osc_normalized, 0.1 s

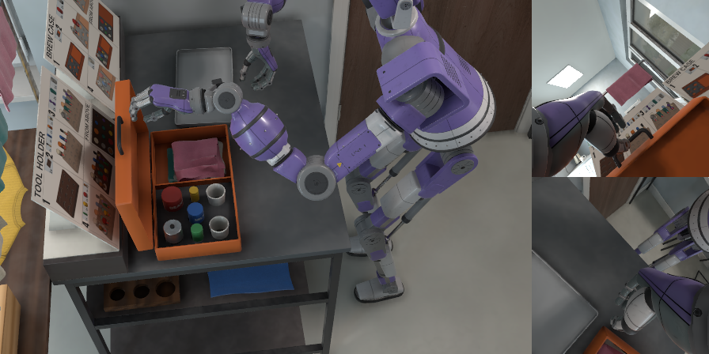R 428 -156 942, 59 19 -79, -80 -1 -60, 21, tips 15 29 124, 21 65 126, 4 64 125, -12 65 122. L 711 99 1128, 73 1 -68, -68 14 -72, 20, tips 15 -29 124, 21 -64 125, 4 -64 126, -12 -65 121. Base. Camera 529 1314 2507, -6 -58 -81, -99 12 -2

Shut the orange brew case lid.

[0.000, 0.000, 0.000, 0.000, 0.000, 0.000, 0.56, 0.000, 0.000, 0.000, 0.000, 0.000, 0.000, 0.000, 0.000, 0.000, 0.000, 0.000, 0.000, 0.050, -0.006, 0.008, -0.072, -0.013, 0.045, 0.57, 0.000, 0.000, 0.000, 0.000, 0.000, 0.000, 0.000, 0.000, 0.000, 0.000, 0.000, 0.000, 0.000, 0.000, 0.000]
